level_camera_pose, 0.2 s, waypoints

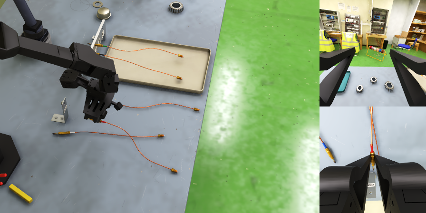R -150 1116 978, -20 98 6, -28 0 -96, 7. L 16 899 1704, 96 0 -28, -28 -4 -96, 66. Camera 1169, 2 74 68, 100 -2 0
R462779495480598506472500404007 L504725676596500472472496404066

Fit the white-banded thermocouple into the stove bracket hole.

R462779490479598503488500401002 L504725676596500472472495404066
